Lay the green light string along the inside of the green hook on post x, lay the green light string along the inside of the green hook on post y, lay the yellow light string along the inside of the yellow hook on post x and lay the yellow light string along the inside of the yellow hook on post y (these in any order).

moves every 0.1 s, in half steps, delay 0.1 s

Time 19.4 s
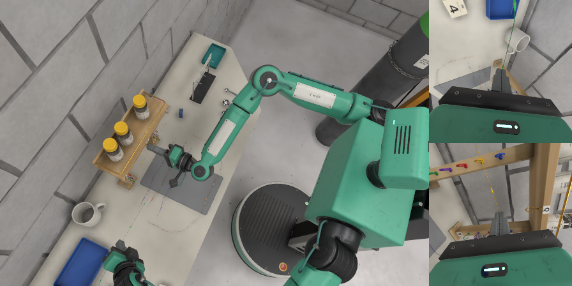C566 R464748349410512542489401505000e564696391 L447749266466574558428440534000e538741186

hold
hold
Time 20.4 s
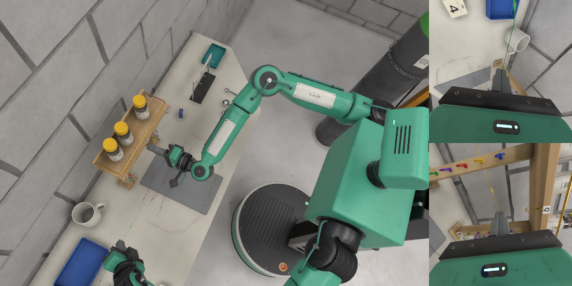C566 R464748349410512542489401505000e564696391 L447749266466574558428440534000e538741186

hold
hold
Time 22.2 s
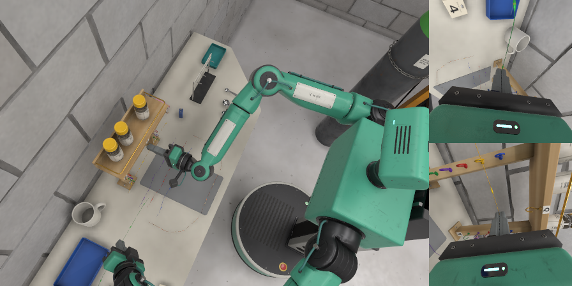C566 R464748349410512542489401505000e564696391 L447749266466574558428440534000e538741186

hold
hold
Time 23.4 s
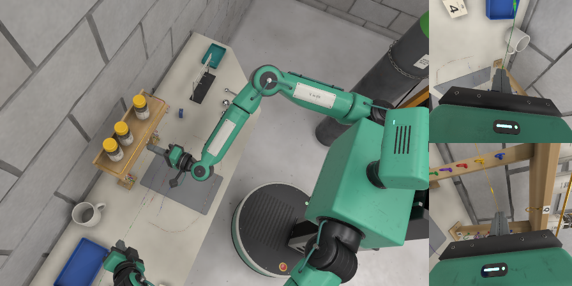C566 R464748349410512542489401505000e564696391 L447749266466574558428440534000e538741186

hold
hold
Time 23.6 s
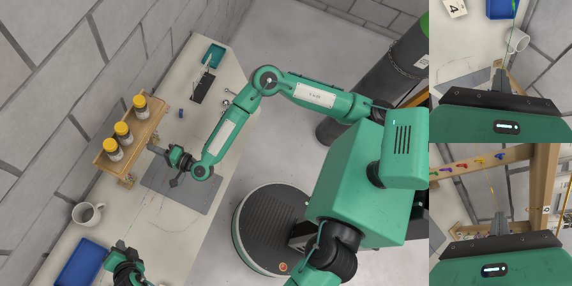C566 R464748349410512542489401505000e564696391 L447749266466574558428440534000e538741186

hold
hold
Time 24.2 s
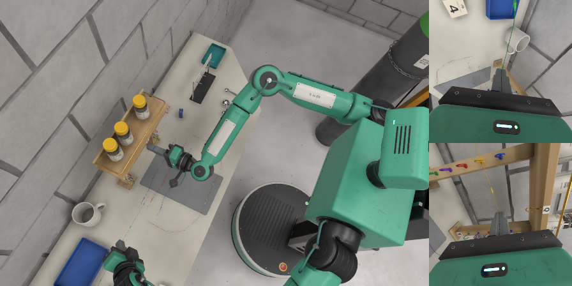C566 R464748349410512542489401505000e564696391 L447749266466574558428440534000e538741186

hold
hold
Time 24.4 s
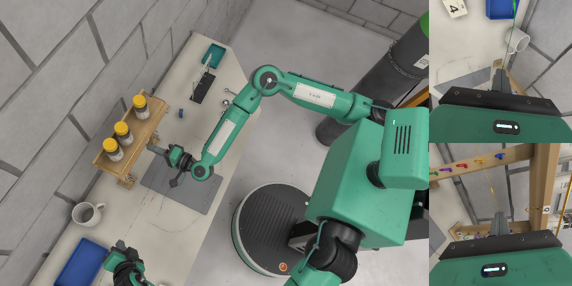C566 R464748349410512542489401505000e564696391 L447749266466574558428440534000e538741186

hold
hold
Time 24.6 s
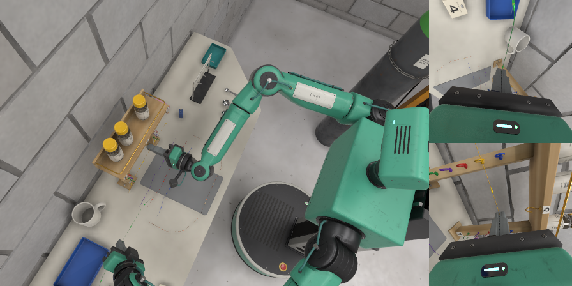C566 R464748349410512542489401505000e564696391 L447749266466574558428440534000e538741186

hold
hold
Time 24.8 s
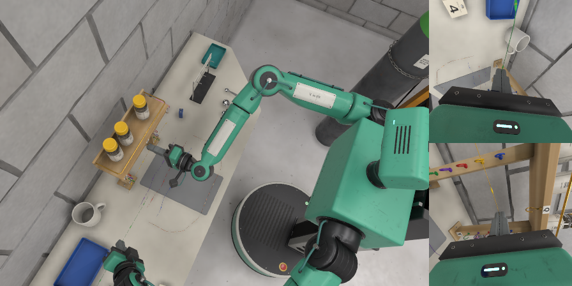C566 R464748349410512542489401505000e564696391 L447749266466574558428440534000e538741186

hold
hold
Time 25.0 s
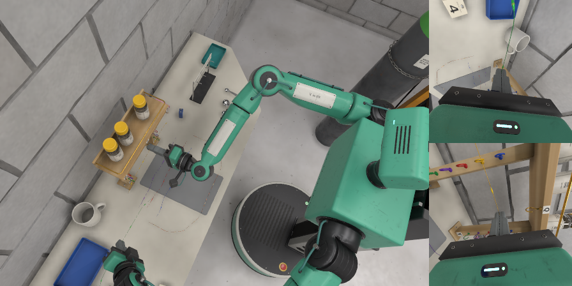C566 R464748349410512542489401505000e564696391 L447749266466574558428440534000e538741186

hold
hold
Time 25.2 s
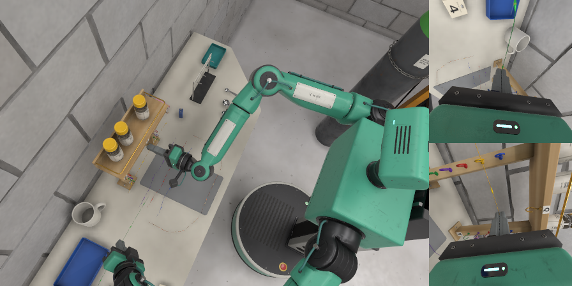C566 R464748349410512542489401505000e564696391 L447749266466574558428440534000e538741186

hold
hold
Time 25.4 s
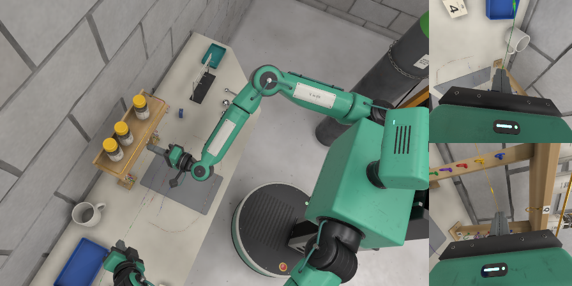C566 R464748349410512542489401505000e564696391 L447749266466574558428440534000e538741186

hold
hold
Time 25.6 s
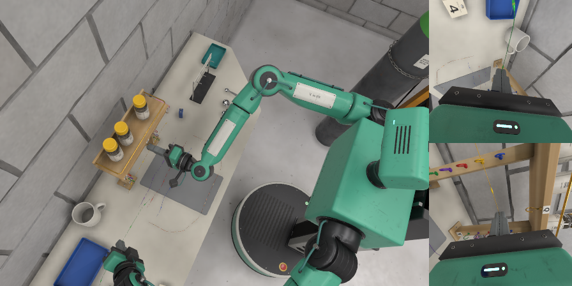C566 R464748349410512542489401505000e564696391 L447749266466574558428440534000e538741186

hold
hold
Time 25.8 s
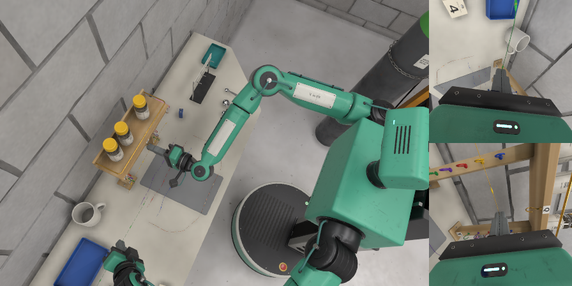C566 R464748349410512542489401505000e564696391 L447749266466574558428440534000e538741186

hold
hold
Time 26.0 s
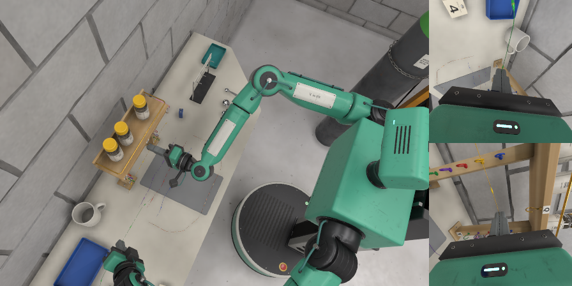C566 R464748349410512542489401505000e564696391 L447749266466574558428440534000e538741186

hold
hold
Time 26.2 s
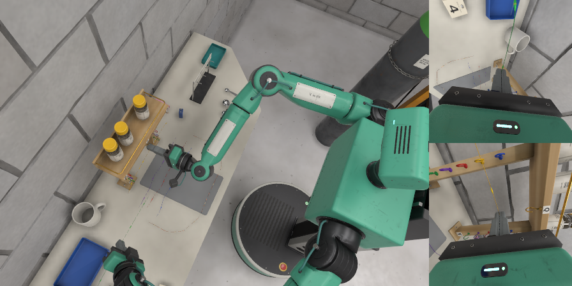C566 R464748349410512542489401505000e564696391 L447749266466574558428440534000e538741186

hold
hold
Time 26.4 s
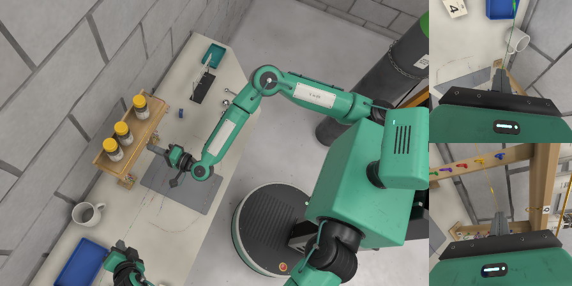C566 R464748349410512542489401505000e564696391 L447749266466574558428440534000e538741186

hold
hold
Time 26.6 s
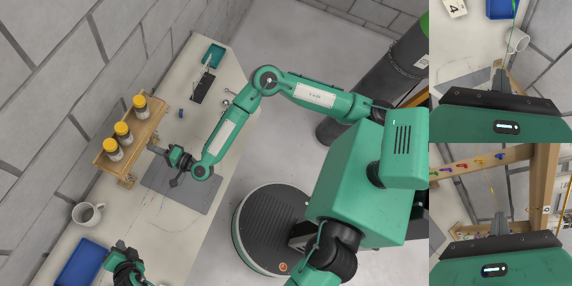C566 R464748349410512542489401505000e564696391 L447749266466574558428440534000e538741186

hold
hold
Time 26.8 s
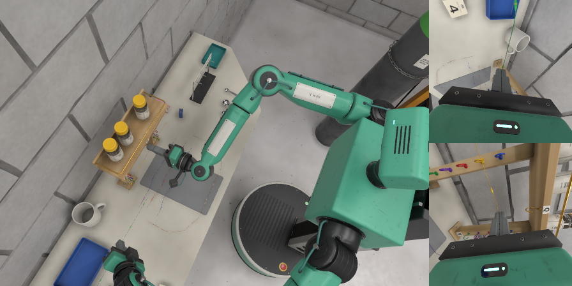C566 R464748349410512542489401505000e564696391 L447749266466574558428440534000e538741186

hold
hold
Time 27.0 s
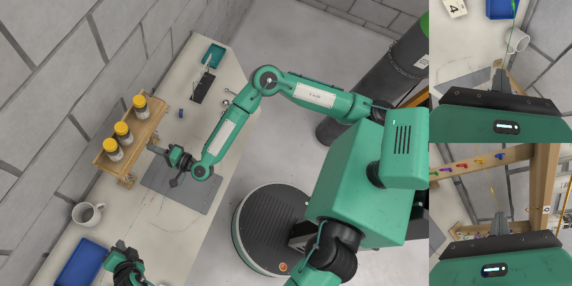C566 R464748349410512542489401505000e564696391 L447749266466574558428440534000e538741186

hold
hold
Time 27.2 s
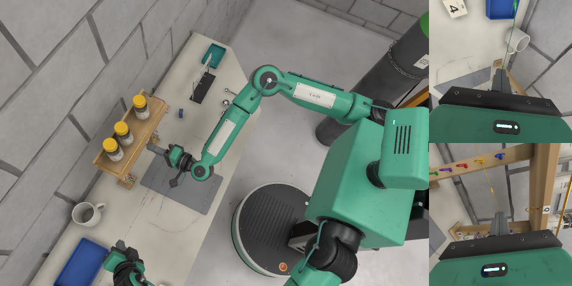C566 R464748349410512542489401505000e564696391 L447749266466574558428440534000e538741186

hold
hold
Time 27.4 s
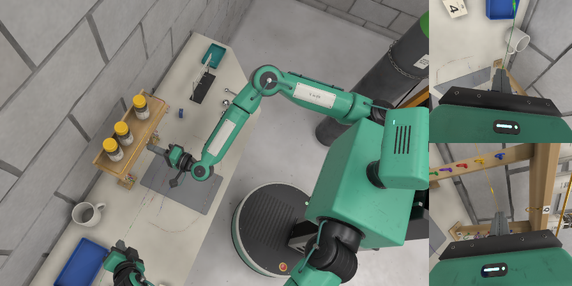C566 R464748349410512542489401505000e564696391 L447749266466574558428440534000e538741186

hold
hold
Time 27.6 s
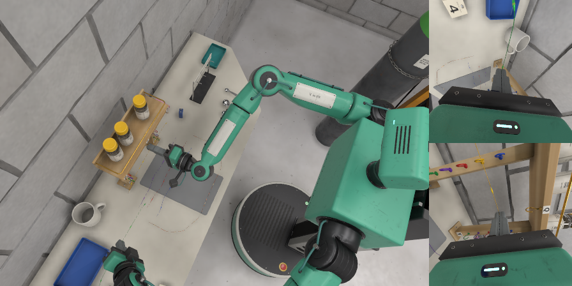C566 R464748349410512542489401505000e564696391 L447749266466574558428440534000e538741186

hold
hold
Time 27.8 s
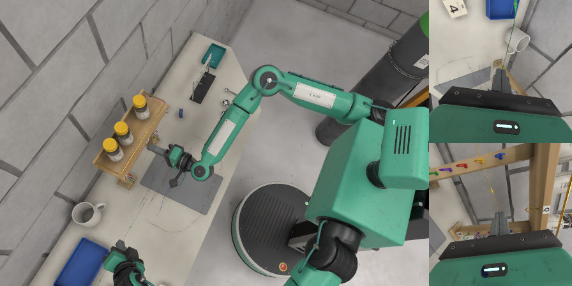C566 R464748349410512542489401505000e564696391 L447749266466574558428440534000e538741186

hold
hold
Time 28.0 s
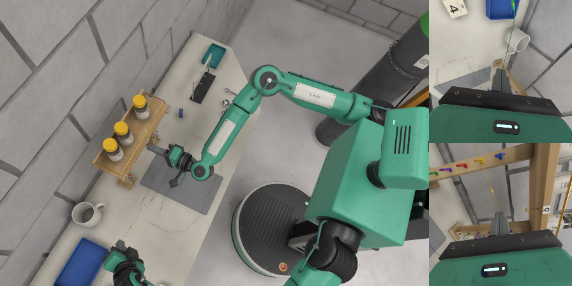C566 R464748349410512542489401505000e564696391 L447749266466574558428440534000e538741186

R500498504496500503500
R492498510494500503500
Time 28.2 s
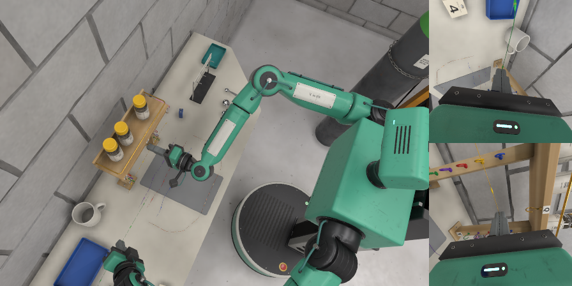C566 R464748349410512541489401506000e564696392 L447749266466574558428440534000e538741186

R482498515491500504500e499504497
R473496519491500504500e498502492
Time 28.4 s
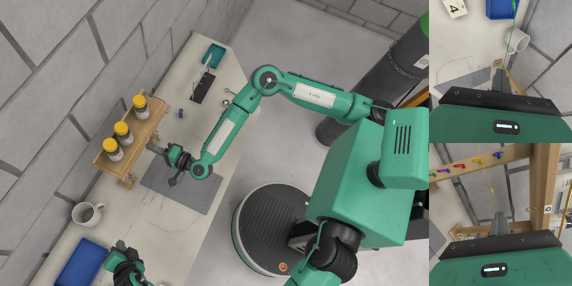C566 R462749351410512541491401509000e564696392 L447749266466574558428440534000e538741186

R465496522e498508492
R464500523e493516487
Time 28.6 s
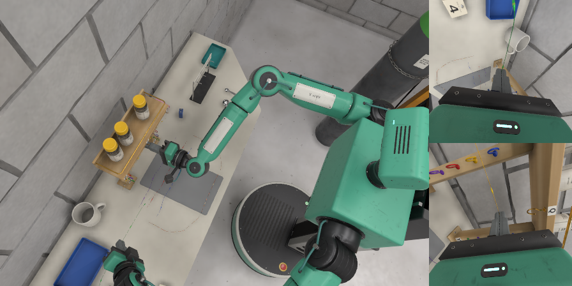C566 R458748353410512541492401511000e564697391 L447749266466574558428440534000e538741186

R475510516499500502500e494516485
R490520506e494518483
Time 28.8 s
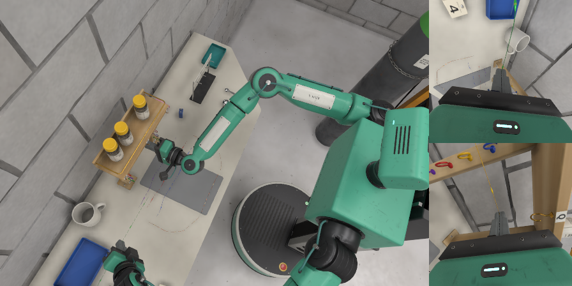C566 R454750355410512541492401511000e563698390 L447749266466574558428440534000e538741186

R505524498e494514483
R514524496e497510489
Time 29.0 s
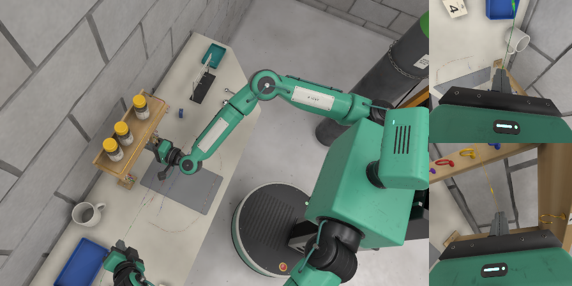C566 R454753355410512541492401511000e563699389 L447749266467574558428440534000e538741186

R516518495e498508492
R515516497500500500525e498508492
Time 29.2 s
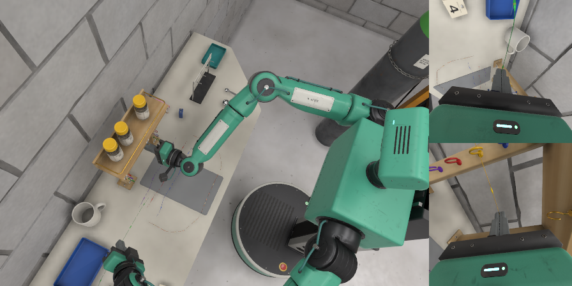C566 R456755354410512541492401511000e563699388 L447749266466574558428440534000e538741186

R510508499
hold
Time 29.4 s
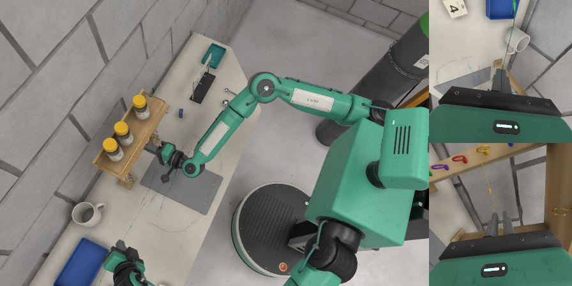C566 R456756354410512541492401511025e563699388 L447749266466574558428440534000e538741186

R503498499
R504498500
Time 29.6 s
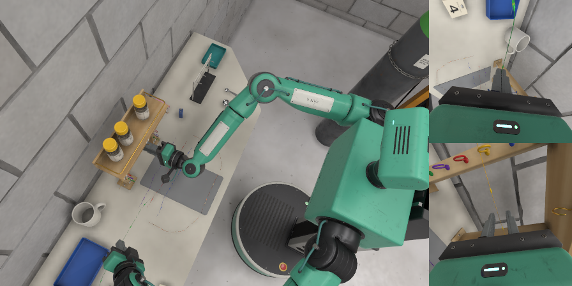C566 R456756354410512541492401511025e563700388 L447749266466574558428440534000e538741186

R511496497
R522494494 L503498502
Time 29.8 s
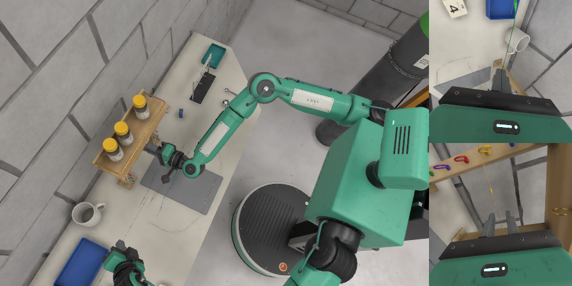C566 R457756353410512541492401511025e563699388 L447749266466574558428440534000e538741186

R539492487 L507500508
R555492487499500497500 L510504519501500503500
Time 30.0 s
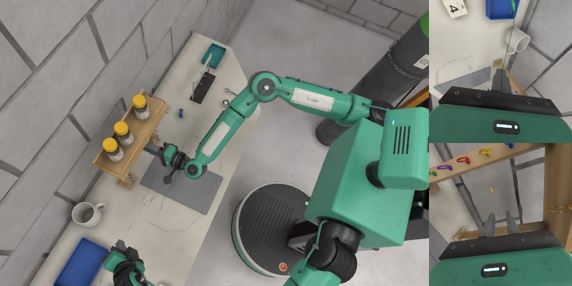C566 R461756352410512541492401511025e563698389 L447749267467574558428440534000e538741186

R571492503494500490500 L515512538503500506500
R583494524491500483500 L523520557504500509500
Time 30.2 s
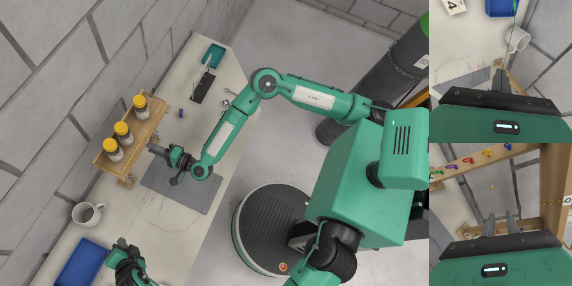C566 R468755352410516540489402513025e564695393 L448751270465573559429438534000e538743187

R588492540489500478500 L530528574504500509500
R586492548489500475506e539450574 L533530585505500512500
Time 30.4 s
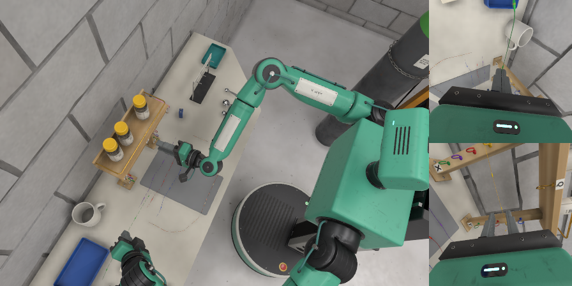C566 R477754356411524540481403517025e568690401 L451754278462571560431436533000e538746188

R576490556488502473500 L533532589507500513500
R566490562485502469507 L533534589507500513500e498554540
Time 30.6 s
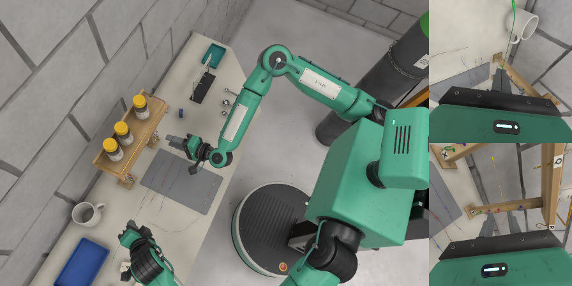C566 R484754360413532539474405520031e570687405 L453756285460568561433433532000e538748190

R559490567484500468500 L534534590507500513500e498556545
R556488572485500469506 L534534590507500513500e499556550
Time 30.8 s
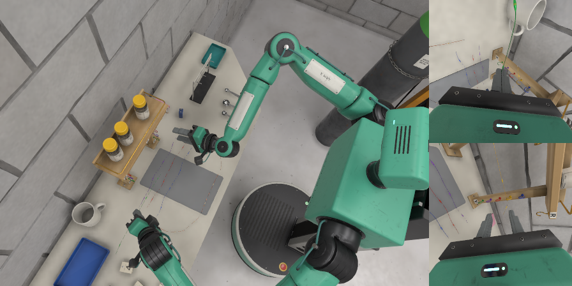C566 R490753366418544537463410525038e575682413 L457761295457565562437429530000e538753193

R555488574485500469500 L533532589507500513500e499556555
R554488571485500469504 L530532590507500513500e501558560
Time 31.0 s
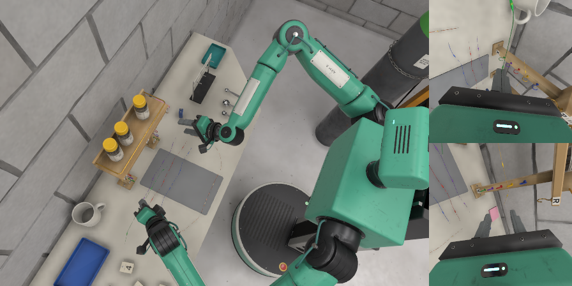C566 R497751376425557534451418530044e586676426 L460766307453561564441425528000e538762201

R547488563488500473500 L522532592507500513500e500556569
R540488552490500476500 L512532594505500512500e498554577
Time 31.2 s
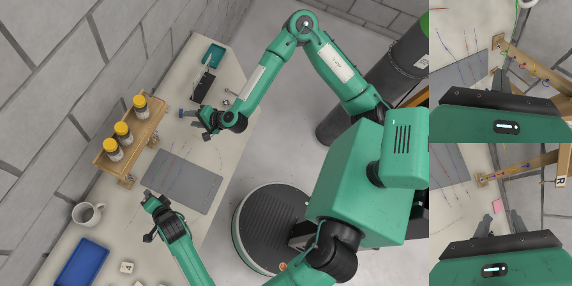C566 R502750383431566531443425534048e593673432 L463769317450557566445421527000e538768208

R528492536491500483500 L500532594505500512500
R518496521494500490500 L494530593505500512500
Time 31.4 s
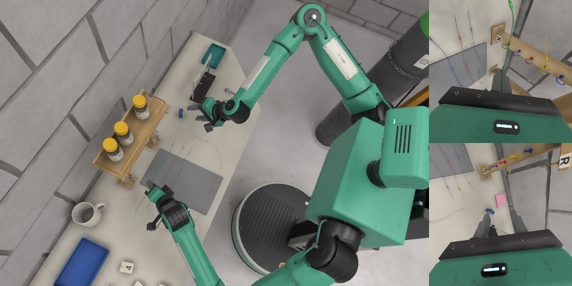C566 R505749387436572528438430536048e598671435 L463773327448554566448419526000e538774216

R510498510 L491524582506500510500
R505498503501502498503 L491518566506500510500
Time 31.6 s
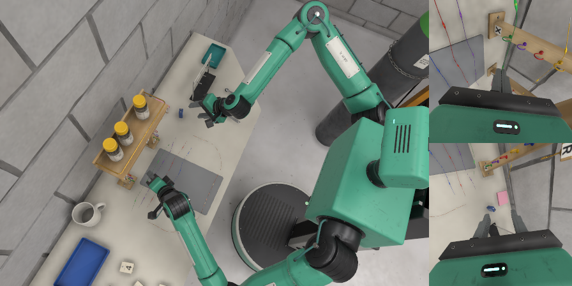C566 R506749388437573527437432537048e598671436 L462776334447551567450417524000e538776221

L493512544
R501498498500500500500 L496506528503500504500
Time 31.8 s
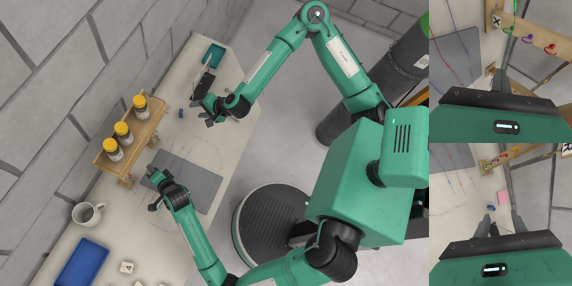C566 R506749389438573528437432537048e599671436 L461778341445548568453415523000e538779227

hold
L503500504
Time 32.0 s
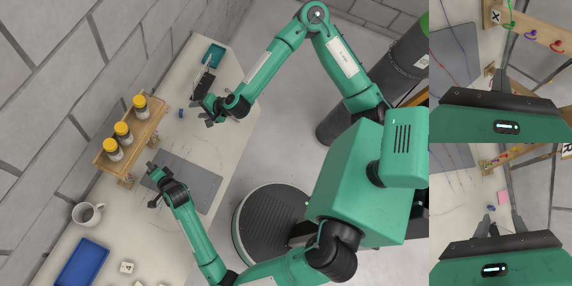C566 R506749389438573528437432537051e599671436 L460779343445547569454414522000e538780231

hold
hold
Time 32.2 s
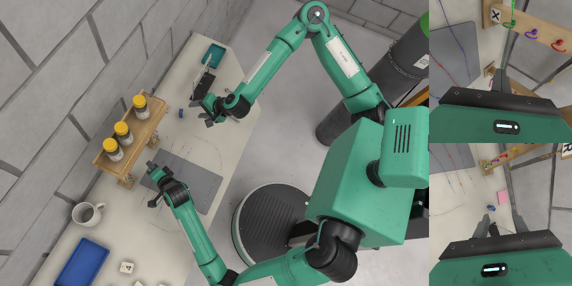C566 R506749389438573528437432537051e599671436 L460779343445547569454414522000e538780231

hold
hold
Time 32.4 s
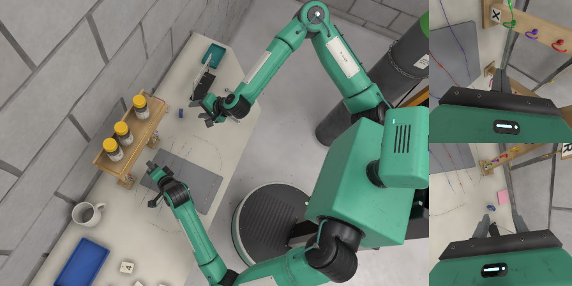C566 R506749389438573528437432537051e599671436 L460779343445547569454414522000e538780231

hold
hold
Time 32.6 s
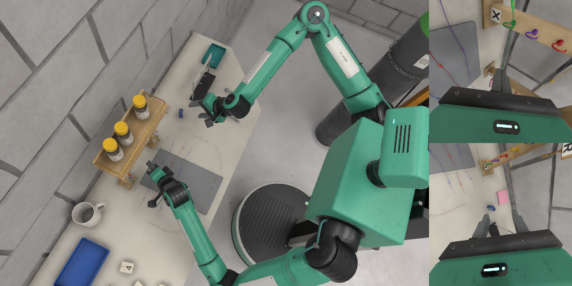C566 R506749389438573528437432537051e599671436 L460779343445547569454414522000e538780231

hold
hold
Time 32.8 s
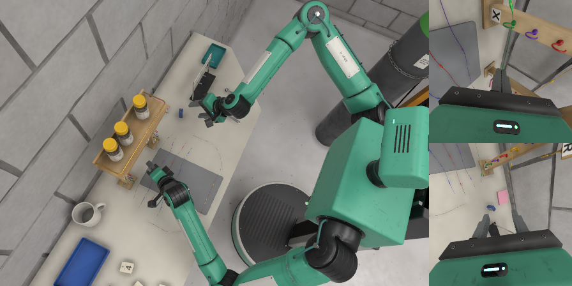C566 R506749389438573528437432537051e599671436 L460779343445547569454414522000e538780231

hold
hold
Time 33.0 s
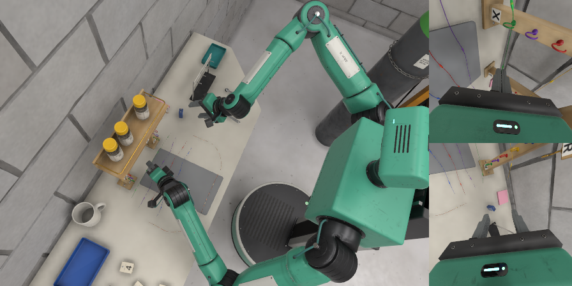C566 R506749389438573528437432537051e599671436 L460779343445547569454414522000e538780231

hold
L495496504503500499500
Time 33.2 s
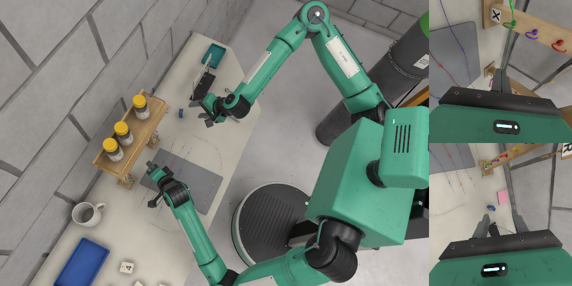C566 R506749389438573528437432537051e599671436 L460779343445547569454414522000e538780231

L488494509507498499500
L476492514
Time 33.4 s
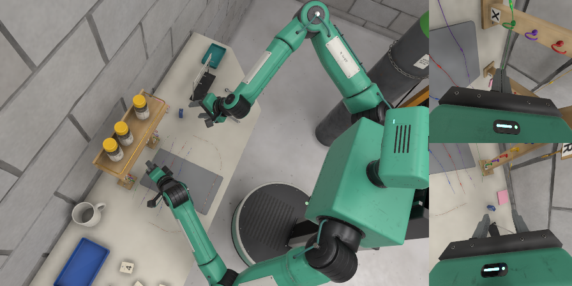C566 R506749389438573528437432537051e599671436 L459778344445546569453414520000e538780232

L467494518504500500500
L463496521
